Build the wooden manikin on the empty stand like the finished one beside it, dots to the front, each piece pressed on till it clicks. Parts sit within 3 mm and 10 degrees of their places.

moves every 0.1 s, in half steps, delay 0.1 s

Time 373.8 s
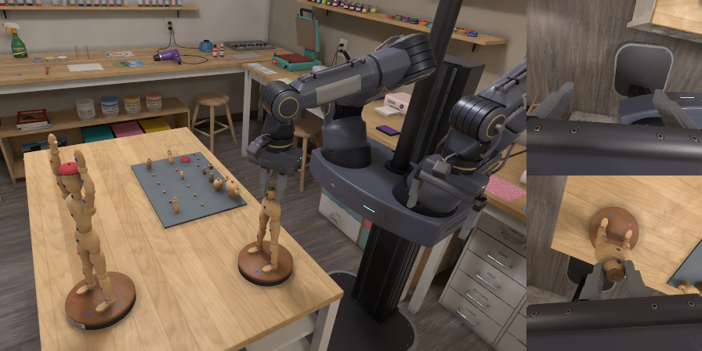C531 R515616431500600500413500548029e585538458 L602609407500600500440500580110e663510434

R508474515
R506484514
R504492509
hold
hold
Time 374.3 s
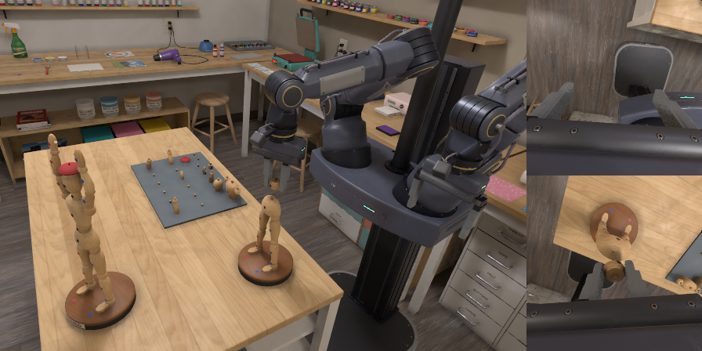C531 R517611433500600500412500548029e587535461 L602609407500600500440500580110e663510434

R497502497505504504500
R496508493510508507500
R496510491510510507500
R495512495509508507500
R496510499
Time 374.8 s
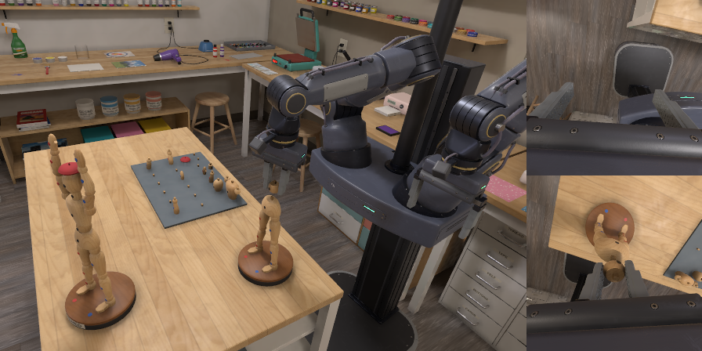C531 R516612431497600506415494553029e588539458 L602609407500600500440500580110e663510434

R498508499502502501500
R500508500500502500500
R501508502
R501508504
R501508504
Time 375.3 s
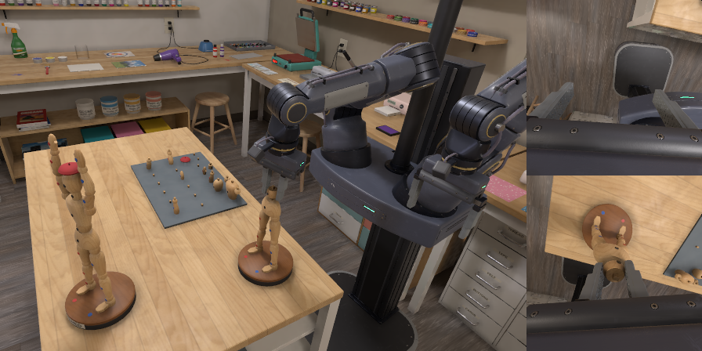C531 R515615430495600509417491555029e588542456 L602609407500600500440500580110e663510434

R501510502
R501510502
R501506502
hold
hold
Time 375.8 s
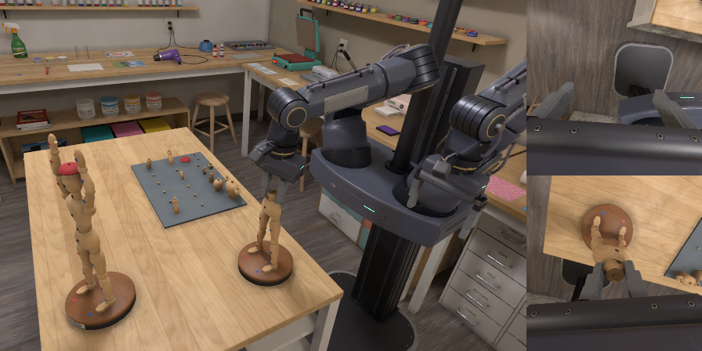C531 R515617430495599509417491554029e588543456 L602609407500600500440500580110e662510434

R501502502500500500514
hold
hold
hold
R499500504
hold
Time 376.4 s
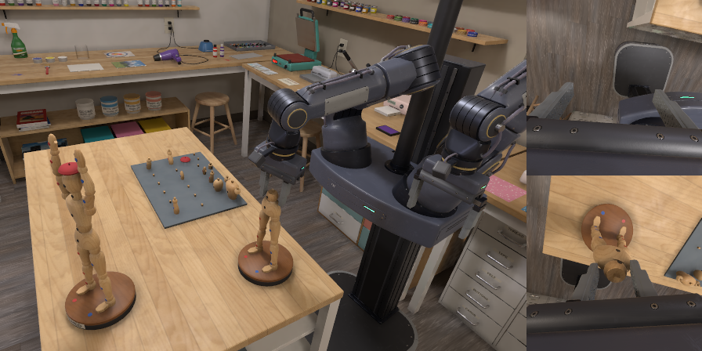C531 R515618430495599509417491554043e589543456 L602609407500600500440500580110e663510434

hold
hold
R501496502497498497500
R501496502493494496500e497492503
R501496504490490493500
R501496504488488492500
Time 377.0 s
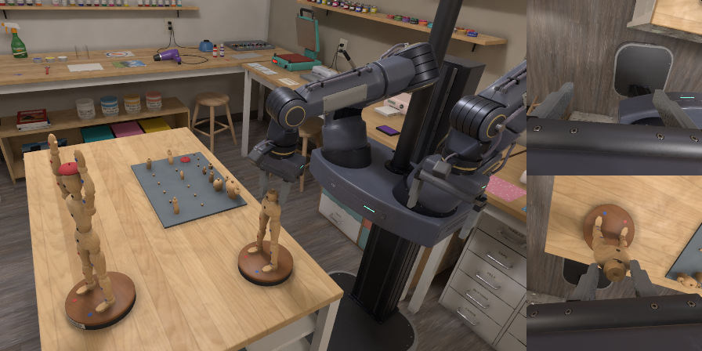C531 R515617430496600507415494553043e588542456 L602609407500600500440500580110e662510434

R499496502491492495500
hold
R501500502
hold
hold
hold
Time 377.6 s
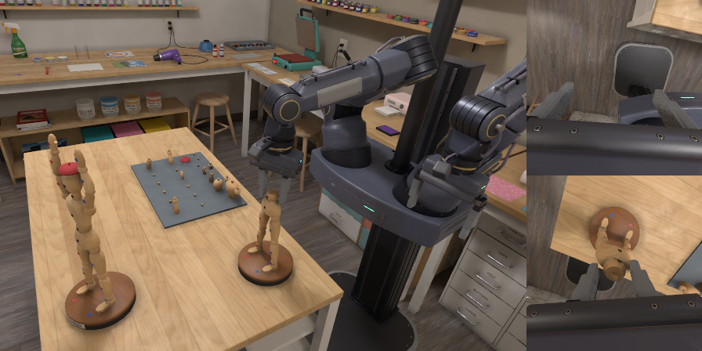C531 R515617430500600501412500548043e586539458 L602609407500600500440500580110e662509434

R501498504500500500460
R501498504500500500460
R499498502498500499460
hold
R501500504500500500469
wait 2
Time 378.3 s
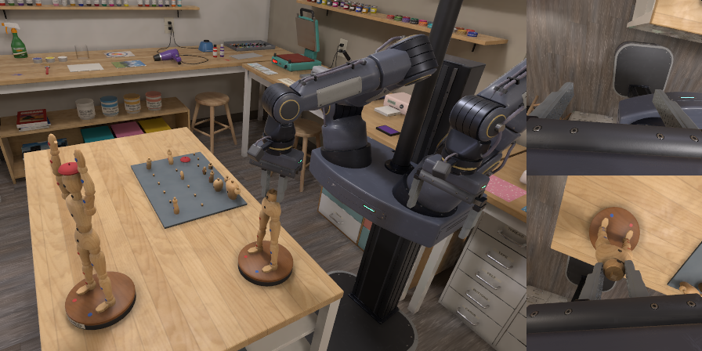C531 R515617430500600500412500548029e586538458 L602609407500600500440500580110e662509434

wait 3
R501506502501498498500
R501512502501494498500
R501518502
R501522504
hold
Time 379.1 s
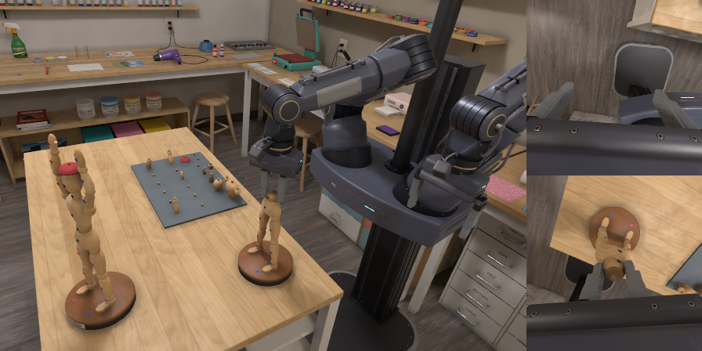C531 R515617430500600500411500546029e585538458 L602609407500600500440500580110e662509434

hold
R501518502
hold
R501516502
R501506502
R501496504
R501494504
R501494502
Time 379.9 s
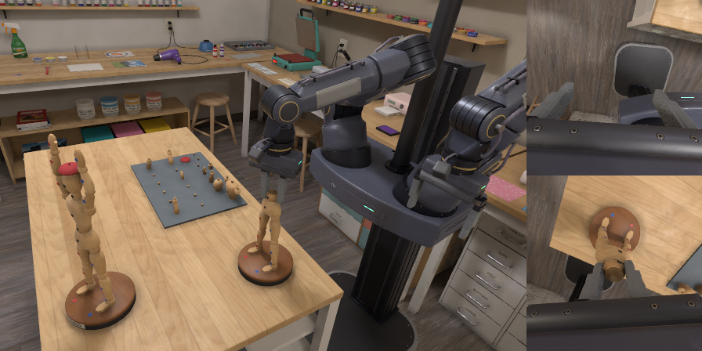C531 R515618430501600501411500545029e585538458 L602609407500600500440500580110e662510434

hold
hold
hold
R501494502498500499517
hold
hold
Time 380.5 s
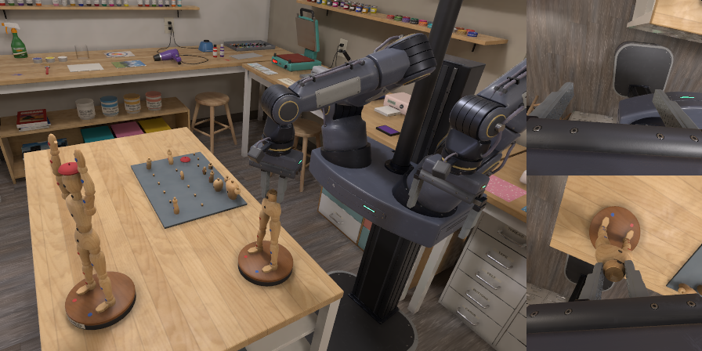C531 R515618431501600500411501545029e585538458 L602609407500600500440500580110e663510434

hold
hold
hold
hold
R501490504500500500507
R500478506
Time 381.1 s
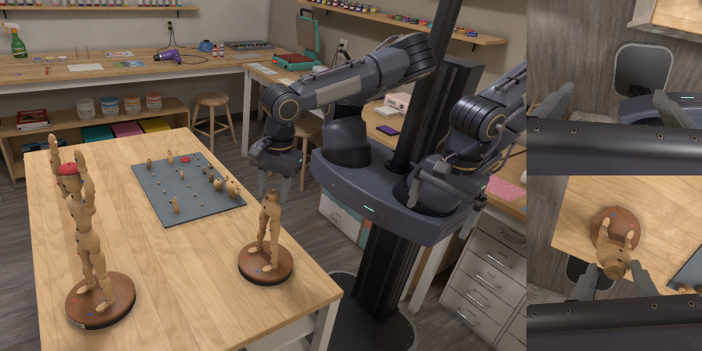C531 R516617430501600500411501546046e585538458 L602609407500600500440500580110e662509434

R495468519500494500500
R487468538500486500500
R478480562500480500500e491474518
R469496583500476500500e482474520
R466510592500472500500e471470521
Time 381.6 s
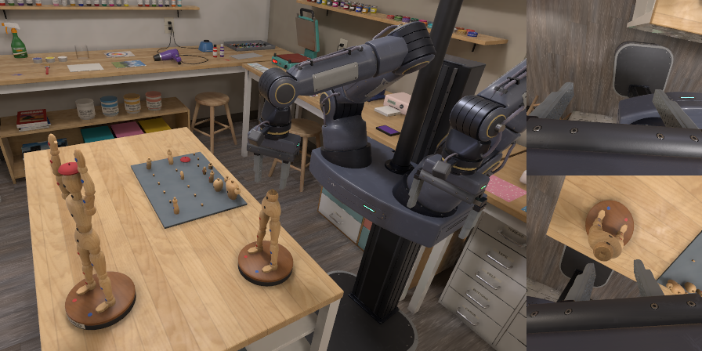C531 R513611438501600500407501537053e584532462 L602609407500600500440500580110e662509434

R465518596500468500500
R467524595500468500500
R467528595499466502500
R465532594499464502500
R466534590500466500500
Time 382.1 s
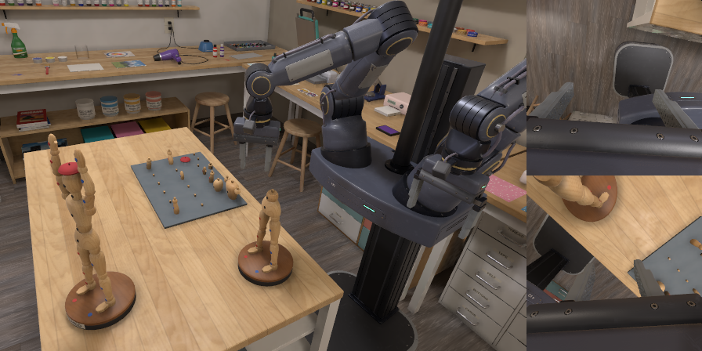C531 R503616463501600500400501508053e573523469 L602609407500600500440500580110e662509434

R468536591502466501500e433486525
R469538589502464501500e432488529
R469544589500464500500e422490534
R468548585499468502500
R471554581499468502500
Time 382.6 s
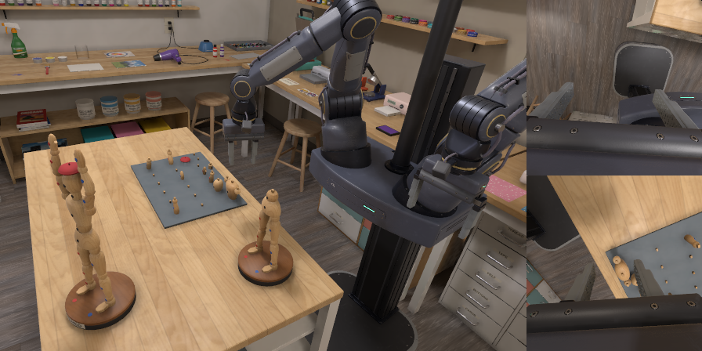C531 R494627487501600500403501475053e553519477 L602609407500600500440500580110e663510434

R476558572500470500500
R482560557500476500500
R488554536499482502500
R494542521499486502500
R497530510500490500500
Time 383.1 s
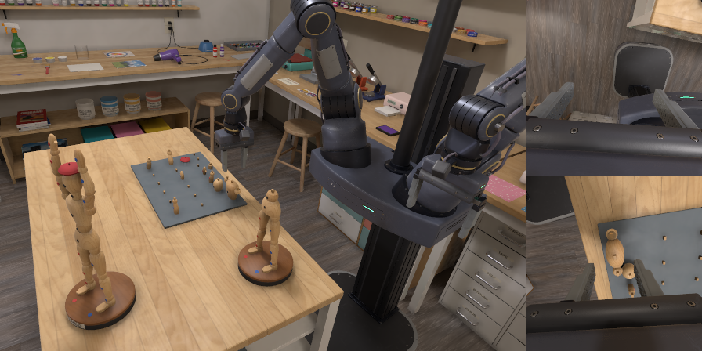C531 R488643504500600500412500452053e531522487 L601609407500600500440500580110e663510434

R501516504
hold
hold
hold
hold
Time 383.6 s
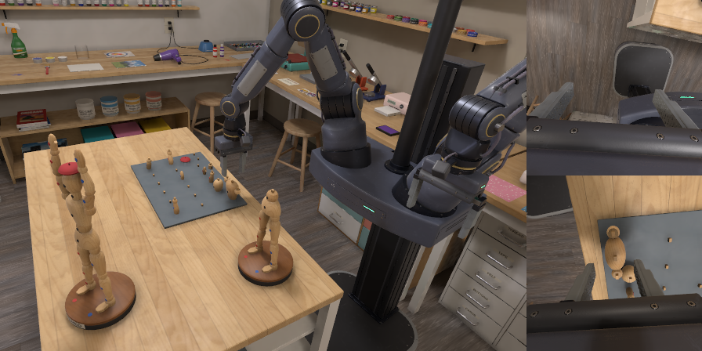C531 R487647506500600500414500448053e527524488 L601609407500600500440500580110e663510434

hold
hold
R502500499
hold
R502498501
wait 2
R500508500
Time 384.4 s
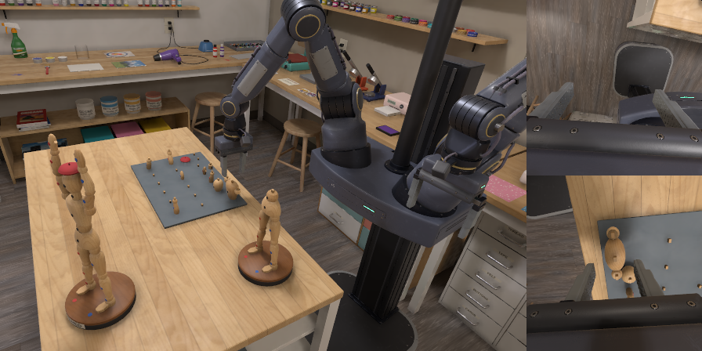C531 R487647505500600500414500448053e527524488 L601609407500600500440500580110e663510434

R500520500
R499534502
R501546502
R501554502
R501554502
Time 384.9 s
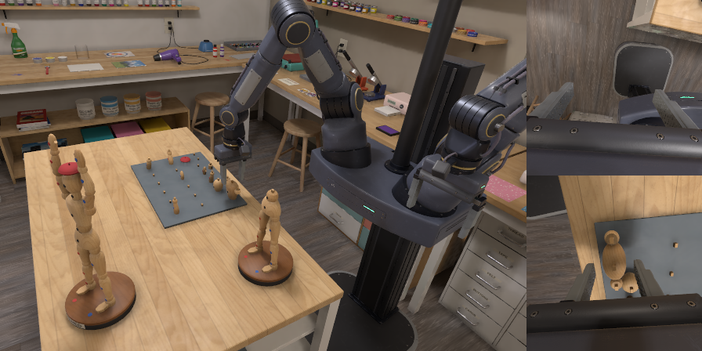C531 R487656505500600500414500448053e522528488 L601609407500600500440500580110e663510434

R502542501
R502528501
hold
R500502500
hold
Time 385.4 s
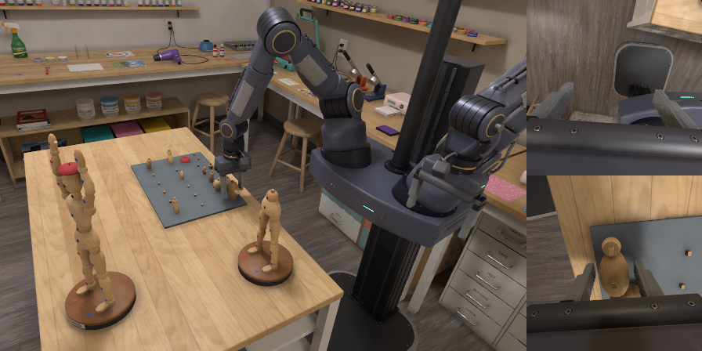C531 R487664505500600500414500448053e514534489 L601609407500600500440500580110e663510434

hold
R501498502500500500460
R501498502500500500460
R502498501500500500460
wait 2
R501500502500500500460
hold
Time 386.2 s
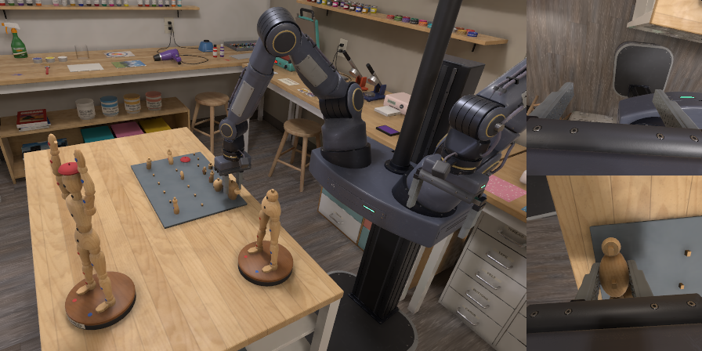C531 R487664505500600500414500448034e514534489 L601609407500600500440500580110e663510434

hold
hold
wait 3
R501488502
R502474501
R502452499e537472485
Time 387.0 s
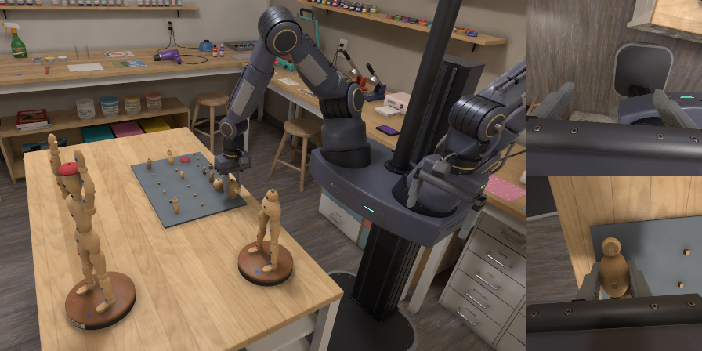C531 R487663505501600500414501448034e514533489 L601609407500600500440500580110e663510434

R504434495e555462482
R507416481e574454481
R513408468e589452479
R517406453e598458477
R522412442
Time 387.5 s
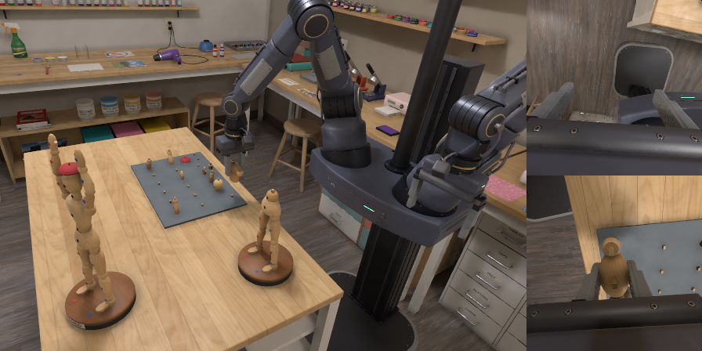C531 R489642500500600500414500449034e531522485 L601609407500600500440500580110e662509434

R525418434
R526422430
R525426424
R528432421
R529436419
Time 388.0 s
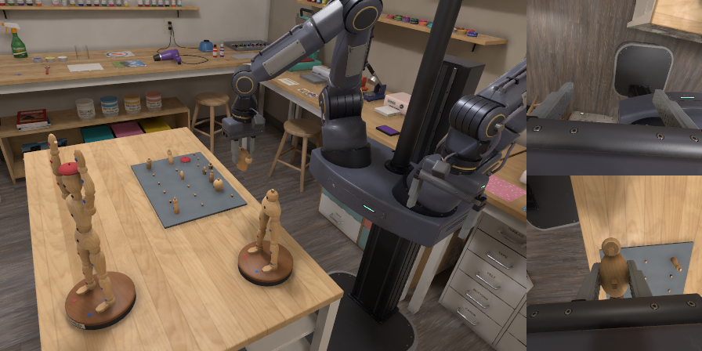C531 R496620480500600500414500449034e557515482 L602609407500600500440500580110e662510434

R529438417e561506484
R530442415
R531444413
R531448411
R531456413
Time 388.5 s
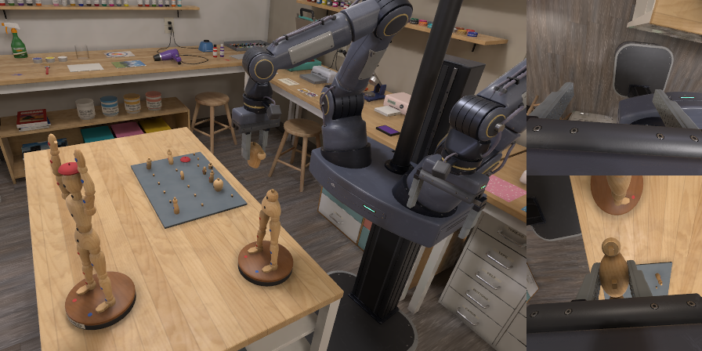C531 R504604456500600501414500448034e572517478 L602609407500600500440500580110e662510434

R528468423
R525480434
R516498457
R510512478
R504512493
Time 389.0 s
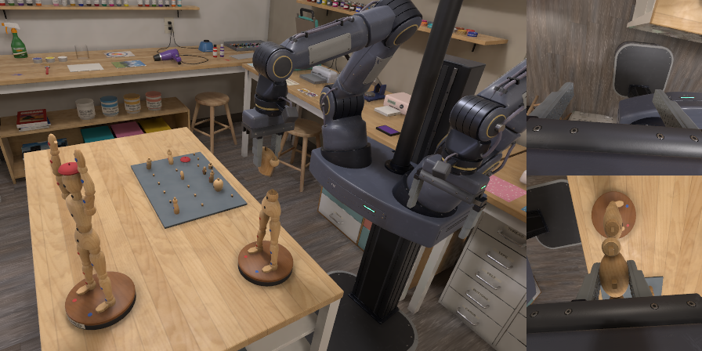C531 R510599439500600501414501448034e577520474 L602609407500600500440500580110e662510434

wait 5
R499498504
hold
hold
R501498504
hold
R501498502
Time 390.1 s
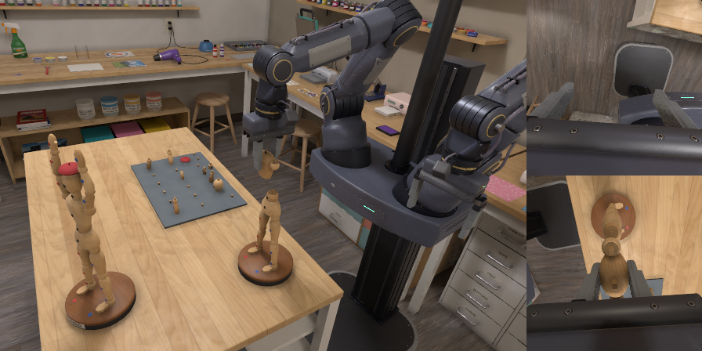C531 R510600438500600500414500448034e577521473 L602609407500600500440500580110e662510434

R505500495
R512500487
R517504478e512512487
R518508474e513514485
R517510476498502499500e510512488
